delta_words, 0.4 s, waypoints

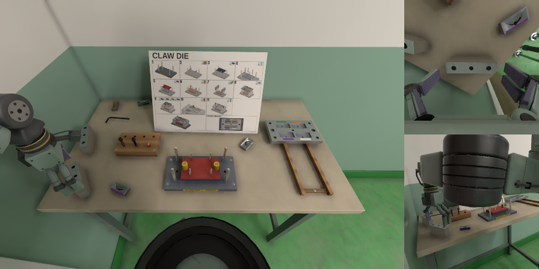R -390 475 258, 0 100 0, 57 0 -82, 120. Base. Head 0 49. Camera 544, 0 76 66, 100 0 0

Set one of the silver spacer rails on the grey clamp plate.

R right 1 down 37 away 2 tipaway 0 B500500500
